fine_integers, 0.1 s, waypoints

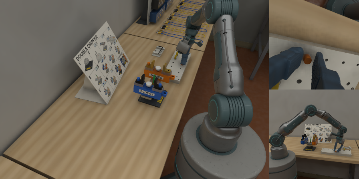R 409 -449 911, -6 25 -97, -22 94 26, 21. Base. Camera 10 661 1695, 42 -61 -67, -81 -59 3
40850,-44871,91139,3479,-30655,-4029,2105,0,0,0

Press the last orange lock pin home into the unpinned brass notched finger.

40864,-44872,90544,3492,-30656,-4182,2105,-7,-12,-3
